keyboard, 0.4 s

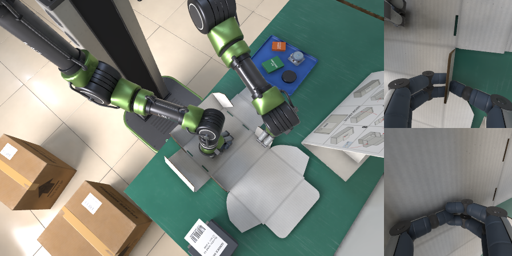R 38 845 213, 42 89 17, 65 -42 63, 0, tips 0 -1 126, 12 5 127, -12 3 129. L 189 801 224, -16 97 -16, 70 23 68, 0, tips 0 9 128, 12 -7 130, -12 -7 130. Base. Camera 846, -10 94 32, 99 11 0

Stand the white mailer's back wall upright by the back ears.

L> a23 r16 w23 k3 q1 l3 middle 0 1 1
